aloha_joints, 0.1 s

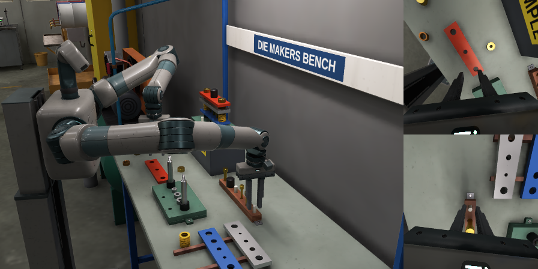R joints 107 34 -122 79 -71 72 -59, 708 -285 59, -1 0 -100, -99 -11 1, 28. L joints 114 28 -103 141 -77 73 12, 365 91 128, 0 0 -100, 99 -12 0, 43. Torso joints 668. Base. Camera 393 -1531 832, 10 93 -36, 99 -11 -2
[1.994, 0.482, -1.793, 2.454, -1.345, 1.276, 0.202, 0.34, 1.867, 0.596, -2.126, 1.372, -1.239, 1.257, -1.023, 0.22, 0.668, 0.000, 0.000, 0.000]

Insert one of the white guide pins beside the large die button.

[1.994, 0.482, -1.793, 2.454, -1.345, 1.276, 0.202, 0.34, 1.858, 0.595, -2.127, 1.373, -1.245, 1.247, -1.020, 0.22, 0.668, 0.000, 0.000, 0.000]
